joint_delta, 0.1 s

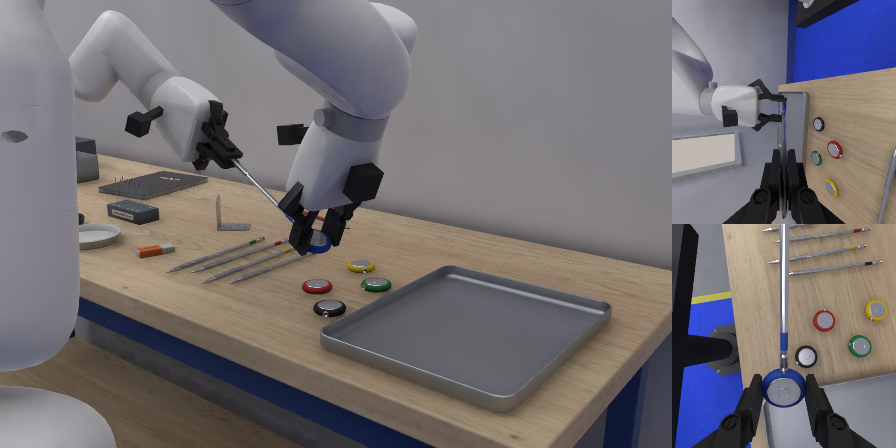R joints 42 8 -15 110 29 56 -80, 513 -18 132, -1 40 -91, 100 3 0, 44. L joints 6 -1 -16 122 66 84 153, 506 188 201, 3 -92 -40, -11 39 -91, 7. Camera -8 -685 388, 61 74 -28, 77 -64 0

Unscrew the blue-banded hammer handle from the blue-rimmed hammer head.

R500499500500501500498490 L498497500504502497637493
